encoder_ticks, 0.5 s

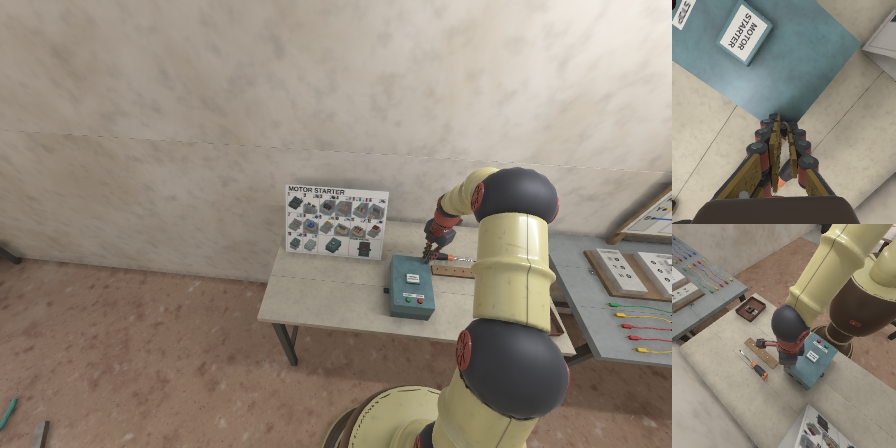R joints 20 28 32 79 1 41 -139, 622 -207 122, 0 1 -100, 88 48 0, 8. Torso joints 262. Base. Camera 58 184 972, 66 -4 -75, -6 -100 0
2270,2368,2408,2950,2054,2513,472,8,262,0,0,2048

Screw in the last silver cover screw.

2271,2360,2413,2960,2050,2509,1271,0,262,0,0,2048
